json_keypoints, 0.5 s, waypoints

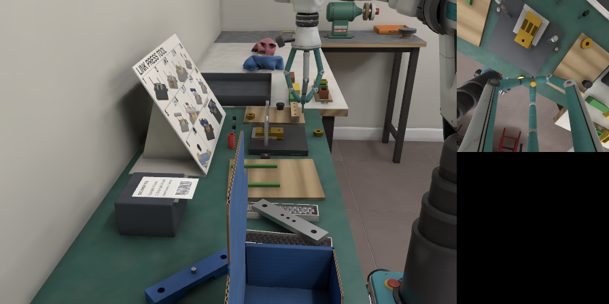R 374 -214 104, 0 0 -100, 6 -100 0, 9, tips 0 -9 198, 9 5 199, -11 6 199. Base. Camera 409 926 480, 14 -89 -43, -99 -15 -2
{"arm": {"points": [374.0, -214.1, 224.1, 372.7, -199.8, 104.2, 374.4, -228.3, 104.1], "thumb": [0.0, -9.2, 198.3], "index": [9.2, 5.5, 198.9], "middle": [-10.6, 5.8, 198.7]}, "base": [0.0, 0.0, 0.000]}

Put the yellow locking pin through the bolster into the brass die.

{"arm": {"points": [434.8, -143.1, 232.4, 434.1, -132.9, 112.5, 435.2, -152.8, 112.4], "thumb": [0.0, 1.7, 194.4], "index": [-6.6, -3.8, 192.2], "middle": [6.4, -2.2, 191.7]}, "base": [0.1, 0.1, 0.000]}
